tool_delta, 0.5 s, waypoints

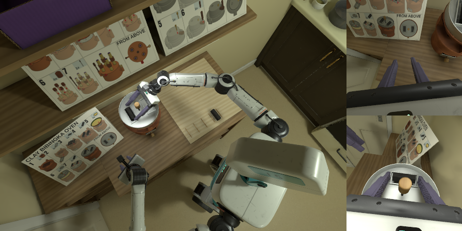R -220 1011 370, -66 62 -42, -53 1 85, 86. L -243 1041 102, -41 87 29, 57 -1 82, 42. Base. Camera 1229, 0 95 32, 100 0 0

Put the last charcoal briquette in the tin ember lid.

R437481385500500500500 L500500500 B500500500
